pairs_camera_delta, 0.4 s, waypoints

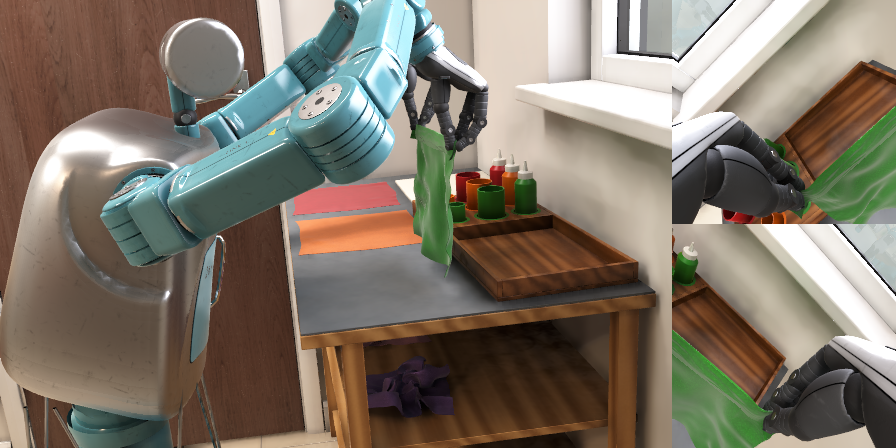R 175 -123 1070, -1 97 25, 99 -2 14, 0, tips 15 41 125, 22 51 126, 6 51 126. L 145 -178 1274, -1 97 26, -99 3 -14, 0, tips 14 -40 126, 22 -50 126, 3 -48 126. Base. Camera 442, -9 -96 -28

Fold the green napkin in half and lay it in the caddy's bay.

R: position x=+16 y=+37 z=+13 rotation rx=+0.4 ry=+0.3 rz=-0.9 thumb thumb_x=+5 thumb_y=+37 thumb_z=-19 index index_x=-4 index_y=-25 index_z=-13 middle middle_x=-2 middle_y=-13 middle_z=-7 | L: position x=+16 y=+37 z=+14 rotation rx=+0.4 ry=+0.2 rz=-0.9 thumb thumb_x=+5 thumb_y=-38 thumb_z=-19 index index_x=-4 index_y=+24 index_z=-13 middle middle_x=+2 middle_y=+12 middle_z=-8
